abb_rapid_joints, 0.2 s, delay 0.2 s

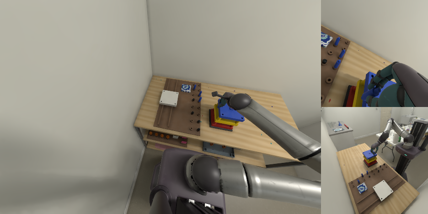R joints 87 69 96 125 72 -60 -113, 483 -136 230, 10 -3 -99, 96 -28 10, 10, tips 16 34 125, 24 59 125, 6 60 125, -10 42 56, -22 42 51. Torso joints 727. Base. Camera 10 167 800, 54 12 -83, 21 -98 0
MoveAbsJ [87.4,68.6,96.1,125.4,71.8,-60.4,-112.9], vmax, fine, tool0;
g_MoveTo 10.2;
Set_thumb [15.5,34.3,124.6];
Set_index [23.5,59.3,125.3];
Set_middle [5.7,59.8,125.4];
Set_ring [-10.4,42.3,56.0];
Set_little [-21.8,41.6,50.7];
Set_torso [727.0];
Set_base [0.0,0.0,0.0];

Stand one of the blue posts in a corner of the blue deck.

MoveAbsJ [99.1,67.6,97.8,121.5,74.1,-63.0,-113.4], vmax, fine, tool0;
g_MoveTo 0.0;
Set_thumb [16.5,44.9,121.4];
Set_index [22.6,53.9,123.5];
Set_middle [5.9,54.9,123.4];
Set_ring [-10.6,42.4,55.9];
Set_little [-21.2,41.2,51.4];
